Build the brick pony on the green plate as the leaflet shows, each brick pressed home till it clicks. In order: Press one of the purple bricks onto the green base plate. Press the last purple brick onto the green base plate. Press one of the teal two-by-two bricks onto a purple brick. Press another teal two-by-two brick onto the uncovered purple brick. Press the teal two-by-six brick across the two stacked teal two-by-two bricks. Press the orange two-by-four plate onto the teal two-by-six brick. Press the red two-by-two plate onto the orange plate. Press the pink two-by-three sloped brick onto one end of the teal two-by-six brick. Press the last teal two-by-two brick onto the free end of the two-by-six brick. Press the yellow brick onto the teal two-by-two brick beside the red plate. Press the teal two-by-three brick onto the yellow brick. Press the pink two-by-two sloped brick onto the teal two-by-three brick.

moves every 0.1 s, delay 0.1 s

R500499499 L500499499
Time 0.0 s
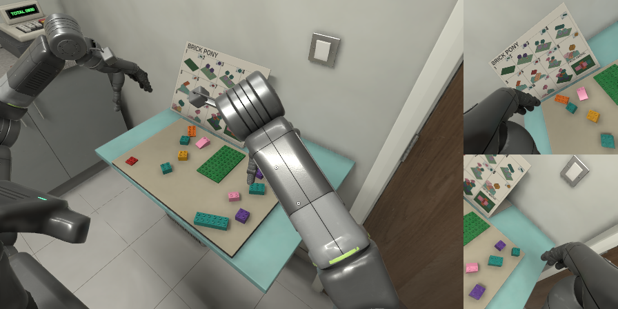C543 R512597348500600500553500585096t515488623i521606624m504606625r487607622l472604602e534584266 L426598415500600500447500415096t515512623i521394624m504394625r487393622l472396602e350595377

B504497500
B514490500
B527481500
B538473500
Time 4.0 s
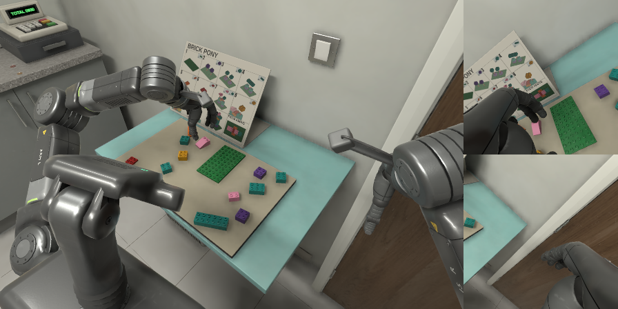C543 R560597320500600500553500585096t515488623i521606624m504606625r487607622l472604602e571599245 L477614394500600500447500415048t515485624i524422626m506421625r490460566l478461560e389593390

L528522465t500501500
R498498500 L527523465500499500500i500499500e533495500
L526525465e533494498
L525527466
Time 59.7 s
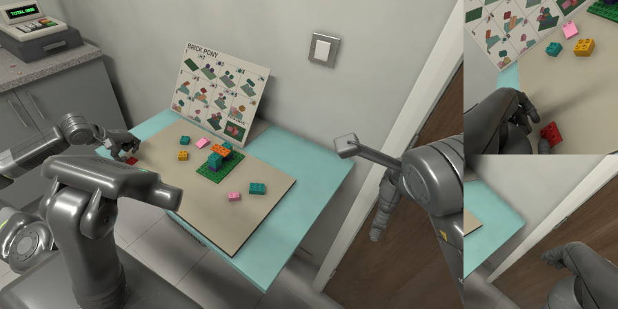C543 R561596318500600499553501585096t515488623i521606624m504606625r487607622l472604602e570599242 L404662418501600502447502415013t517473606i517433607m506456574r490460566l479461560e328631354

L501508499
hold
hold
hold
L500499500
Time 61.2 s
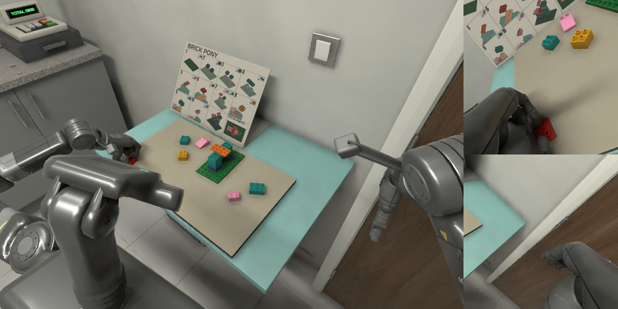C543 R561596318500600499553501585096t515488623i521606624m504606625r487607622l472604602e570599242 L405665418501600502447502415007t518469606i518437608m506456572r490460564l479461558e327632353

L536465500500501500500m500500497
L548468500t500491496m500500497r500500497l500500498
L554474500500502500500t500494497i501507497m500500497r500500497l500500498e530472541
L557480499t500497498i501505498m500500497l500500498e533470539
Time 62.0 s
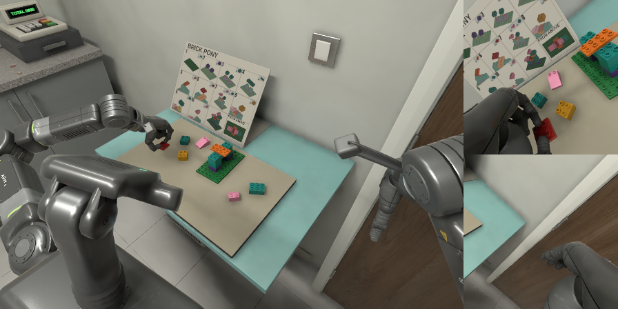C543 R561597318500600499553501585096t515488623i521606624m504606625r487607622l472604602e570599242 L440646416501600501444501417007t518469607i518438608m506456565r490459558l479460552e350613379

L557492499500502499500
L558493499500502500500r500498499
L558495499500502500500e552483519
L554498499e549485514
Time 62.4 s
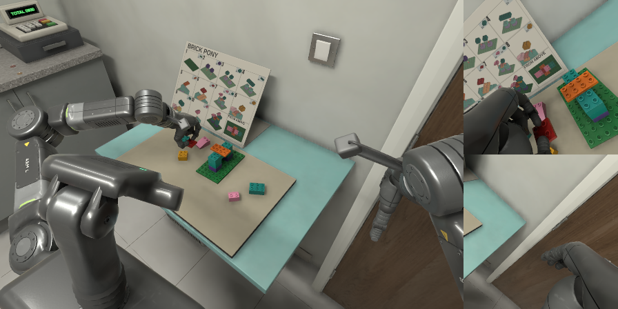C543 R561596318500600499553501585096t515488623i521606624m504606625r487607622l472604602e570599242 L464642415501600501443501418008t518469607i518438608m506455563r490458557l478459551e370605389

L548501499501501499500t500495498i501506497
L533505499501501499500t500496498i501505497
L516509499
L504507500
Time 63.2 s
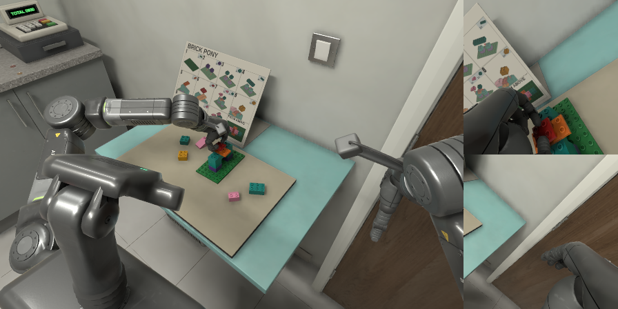C543 R561597318500600500553501585096t515488623i521606624m504606625r487607622l472604602e570599242 L484645414501600502441502419008t518469607i518438608m506455563r490457556l478459551e389602393

L501504501497504499500
L500504501
L499502500499501500500
hold
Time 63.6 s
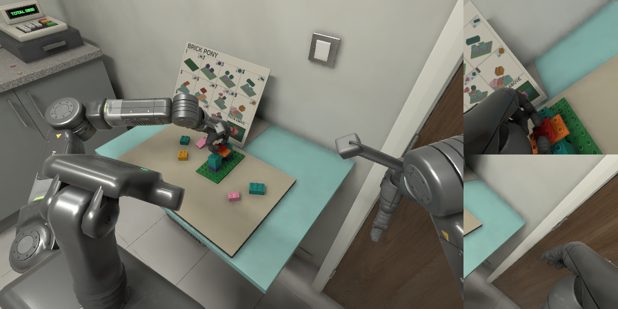C543 R561597318500600500553501585096t515488623i521606624m504606625r487607622l472604602e570599242 L485647414502600499438500421008t518469607i518438608m506455563r490457556l478459551e389603394

L500500499
hold
L499500500
L498500500
L498500499
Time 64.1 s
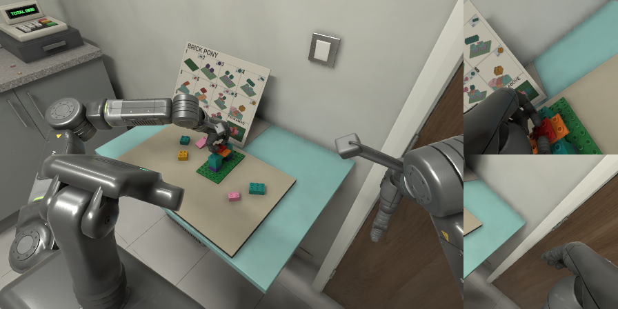C543 R561597318500600500553500585096t515488623i521606624m504606625r487607622l472604602e570599242 L485647414502600498438500421008t518469607i518438608m506455563r490457556l478459551e389603394

hold
L499502499t499496498
L499505500t499495497i501507497
L499508500t499494497
L499512500t500493497i502508497
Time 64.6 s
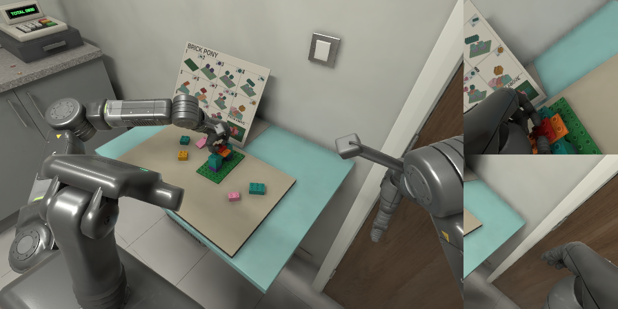C543 R561596318500600500553500585096t515488623i521606624m504606625r487607622l472604602e570599242 L485647414502600499438500421008t518469606i518438607m506455563r490457556l478459551e389604394

L499514500i502509496r500500499
L499512500t501491496i502510496m500500499
hold
hold
L499505500t500496499i501505499
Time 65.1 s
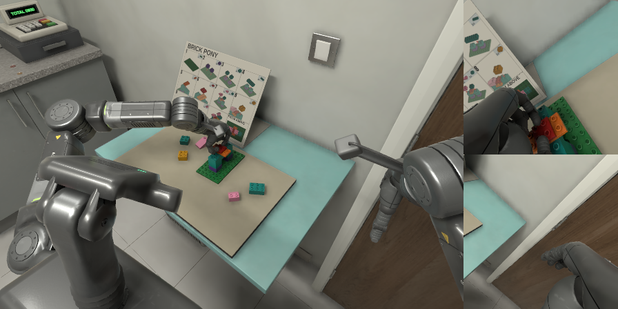C543 R561596318500600500553500585096t515488623i521606624m504606625r487607622l472604602e570599242 L485648414503600499438501421008t518469606i518437607m506455563r490457556l478459551e389605394

L499500500t500500501i500501500m500500501
L499499500t500501500i500499500
L499498499t500502500i500498500
L499491499t500503501i500497500
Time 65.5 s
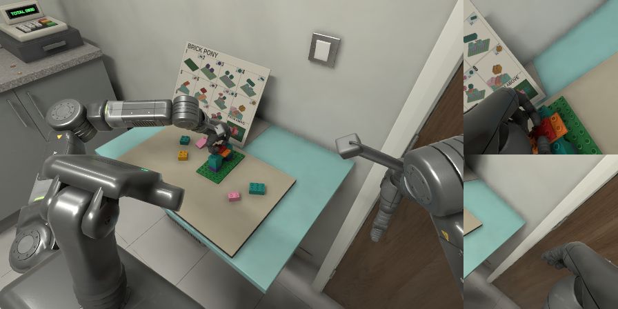C543 R561597318500600499553501585096t515488623i521606624m504606625r487607622l472604602e570599242 L485648414501600498438499421008t518470606i518437607m506455563r490457556l478459551e389604394

L499482500t500503500e501491498
L496474504500496500500i499498501m500501503r500502502l500501502e501485495
L493472507500492500500t499501500m500501507r500502506l500502505
L490481512500488500500m500502507r500500505l500501504
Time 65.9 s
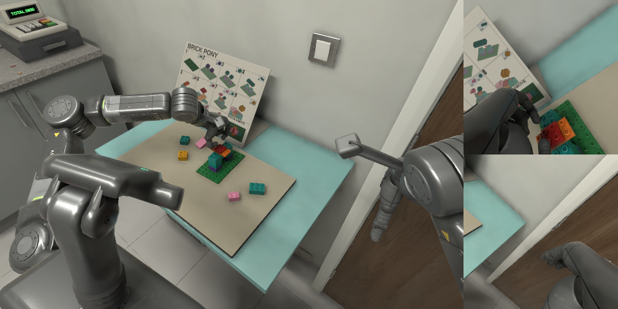C543 R561597318500600500553500585096t515488623i521606624m504606625r487607622l472604602e570599242 L484641415501600498441500419013t518473606i518434607m506456565r490459557l478459552e389601393

L488490516501488500500i500499500m500500506r500501503
L487499516500490500500m500500504r500500502l501500502
L489500512500493500500r500500502
L493501506m500500502r500500502l500500502
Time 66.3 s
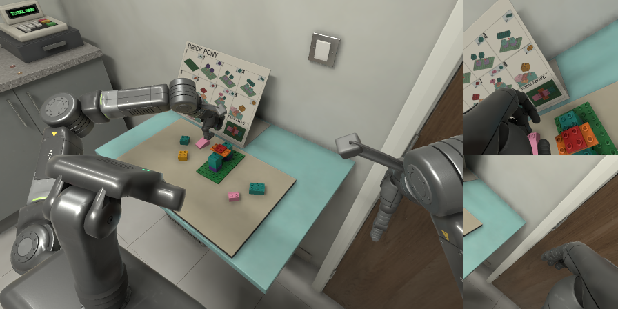C543 R561596318500600500553500585096t515488623i521606624m504606625r487607622l472604602e570599242 L481638421502600499453500412013t517473606i517433608m506457573r490459562l478460556e389599392

L497500502r500500502l500500502
Lr500500502
Lr500500502
Ll500500501
Lr500501501
hold
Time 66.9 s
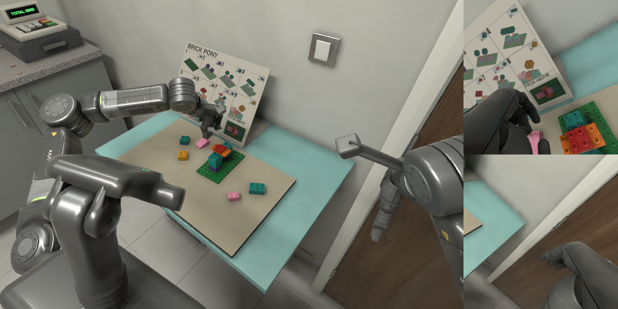C543 R561597318500600500553501585096t515488623i521606624m504606625r487607622l472604602e570599242 L480638422502600499455500411013t517473606i517433608m506457574r490460566l478461559e389599392

Lt500502504i499496506m500500504
Lt501512513i500484515m499495522
Lt500526518i501470517m498472544
Lt499533512i504469509m499448544
Lt499526504i506479501m500445527
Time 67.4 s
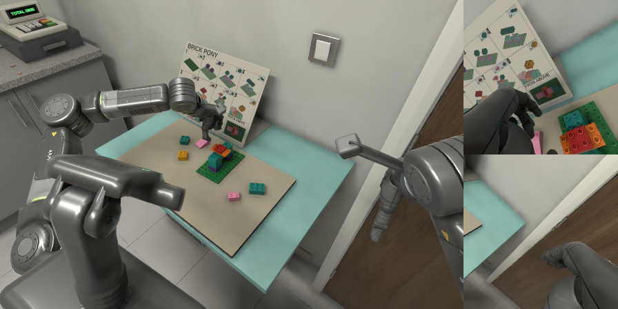C543 R561597318500600500553501585096t515488623i521606624m504606625r487607622l472604602e570599242 L480638422502600499455500411051t518492623i517408626m504443610r490460566l478460559e389599392

Lt498513498i506491498m502462507
Lt498505498
hold
hold
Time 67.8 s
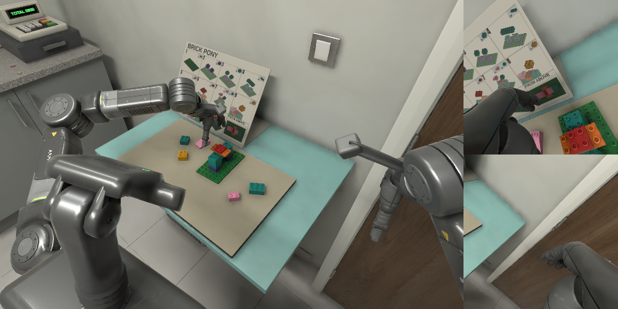C543 R561597318500600500553501585096t515488623i521606624m504606625r487607622l472604602e570599242 L480638422502600499455500411096t515511623i524394624m506395625r490460566l478460559e389599392

hold
Lt500501500
hold
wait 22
L496501504500497500500t500495501i500503501m500502500
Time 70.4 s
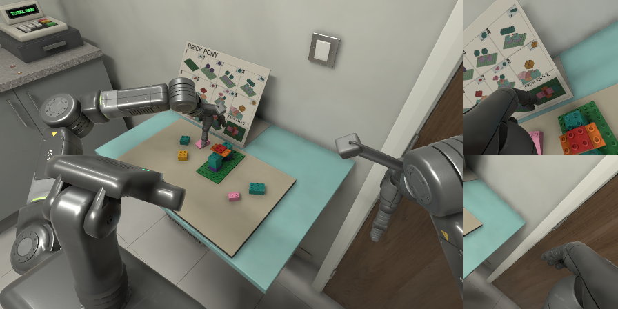C543 R561597318500600500553501585096t515488623i521606624m504606625r487607622l472604602e570599242 L480638422502600499455500411096t515512623i524394624m506394625r490460566l478460559e389599392

L493504509500493500500t500488501i500511501m500507500
L490505512500488500500t500483501i500516501m500513500
L490505511501485500500t500486500i500513500m500513500
L491504510501483500500t500487500i500512500m500512500
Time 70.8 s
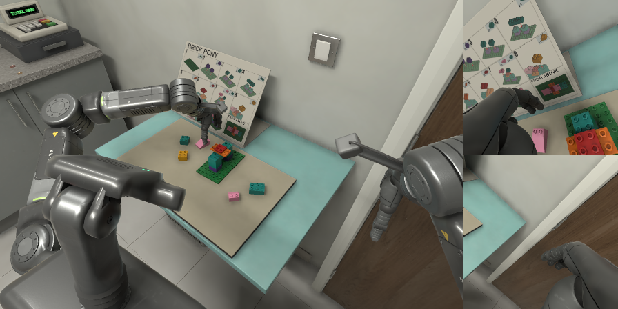C543 R561597318500600500553501585096t515488623i521606624m504606625r487607622l472604602e570599242 L477640426502600499466500406077t515498624i524408625m506404625r490460566l478460559e389600393

L492504510500482500500t500494500i500511500m500512500e510495500
L492504509500481501500t500494500i500506500m500511500
L493504508500482501500t500495500i500505500m500505500
L493504508500482500500t500499500i500501500m501500500
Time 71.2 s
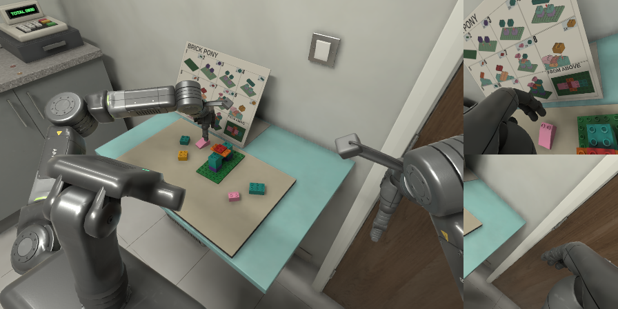C543 R561597318500600499553501585096t515488623i521606624m504606625r487607622l472604602e570599242 L475642430501600500490500400055t515489624i524419625m506418625r490460566l478460559e392598392

L493504508500482500500t500495500i500504500m500502500r500500499
L493504508500482501500t500499500i500501500m500502500r500499500
L493505507500482501500t500495500i500503500m500503500l501500500
L494506507500482501500t500501500i500499500m500501500r500500501
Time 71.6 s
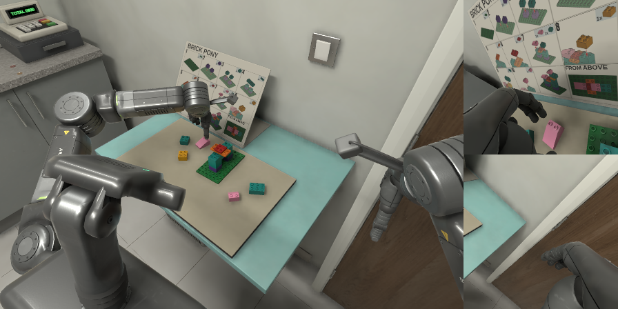C543 R561597318500600500553501585096t515488623i521606624m504606625r487607622l472604602e570599242 L472644434501600500516500401049t515485624i524421625m506420625r490460566l478460559e397599393

L494506507501482500500t500501500
L494507507500482500500
L493507507500482500500e515501501
L494509506500483501500
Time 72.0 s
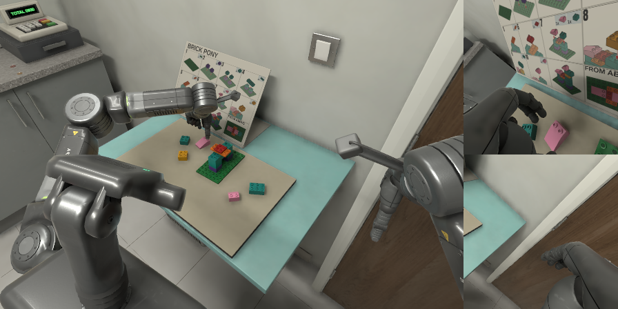C543 R561597318500600500553501585096t515488623i521606624m504606625r487607622l472604602e570599242 L470647437501600500540500408050t515486624i524421625m506421625r490460566l479460559e402600393

L494510505500484501500
L495513505500486500500
L496514505500488500500
L497514503500492500500
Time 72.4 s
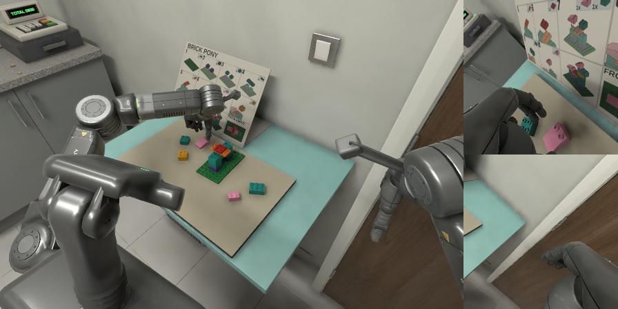C543 R561597318500600500553501585096t515488623i521606624m504606625r487607622l472604602e570599242 L469652440500600500559500419050t515486624i524421625m506421625r490460566l479460559e408601393

L497512500
L498507499
hold
hold
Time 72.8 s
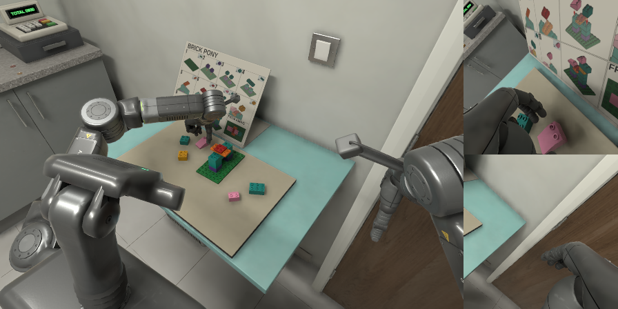C543 R561597318500600500553501585096t515488623i521606624m504606625r487607622l472604602e570599242 L468656440500600500563500422050t515486624i524421625m506421625r490460566l479460559e409604394

hold
L499507500t500495500i500505500m500505500
L500514500
L499515500i500505500m500505500
L499509500t500496500i500505500m500505500
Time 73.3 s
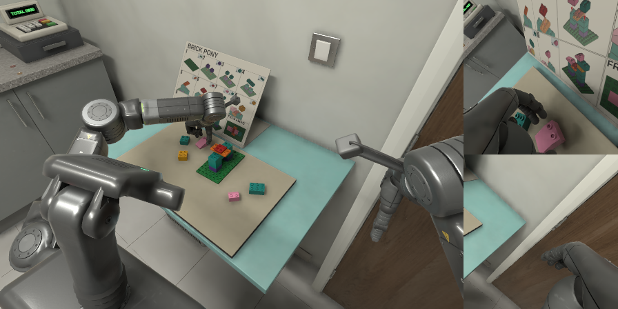C543 R561597318500600500553500585096t515488623i521606624m504606625r487607622l472604602e570599242 L468659441500600500563500422043t515483624i524424625m506424625r490460566l479460559e409606395

L499503499i500505500m500505500
Lt500497500i500505500m500505500
Lt500496500i500505500m500505500
Li500505500m500505500
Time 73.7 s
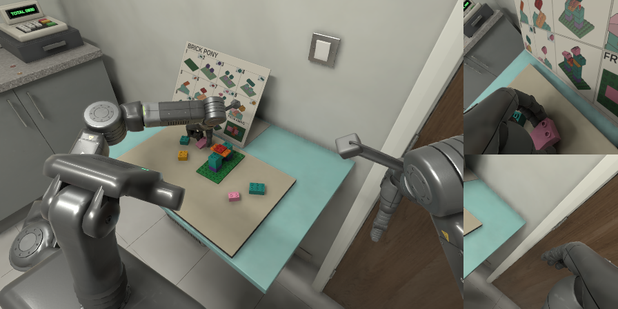C543 R561597318500600500553501585096t515488623i521606624m504606625r487607622l472604602e570599242 L469662440500600500563500422033t515479624i524430625m506430625r490460566l479460559e410607395

Lt500496500i500505500m500505500
L499498500i499502500m500501500
L499489499500501500500t501486497i499505499m500505498r500500497l500500498e500493498
L500479499500504500500t502476493i498510497m500510496e497487496
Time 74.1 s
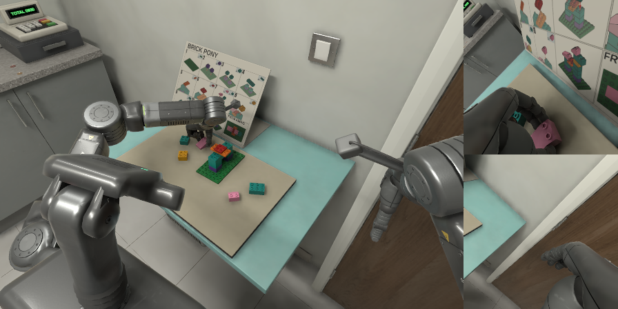C543 R561597318500600500553501585096t515488623i521606624m504606625r487607622l472604602e570599242 L469662441500600500563500422029t515478625i524434626m506434626r490460566l479460559e410607395

L502474497501511500500t503473492i499512496m500512495r500500497l500500497
L503476496500517500500t503473491i498515495m499514494r500500497
L504480495500520500500r500500497l501500498
L505484495500520499500r500500497l501499498
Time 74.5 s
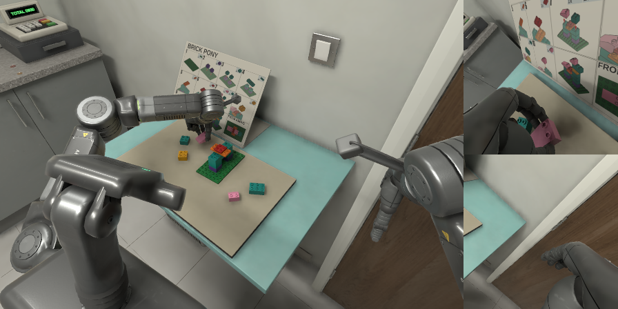C543 R561597318500600500553501585096t515488623i521606624m504606625r487607622l472604602e570599242 L469654440499600500552500414026t515475624i524434625m507434625r490460563l479460556e407602394

L505488495500520499500r500500497l500499498
L505489495500520500500
L505490495500520500500r500499497l500500498e488496498
L505491495500521500500e487497498
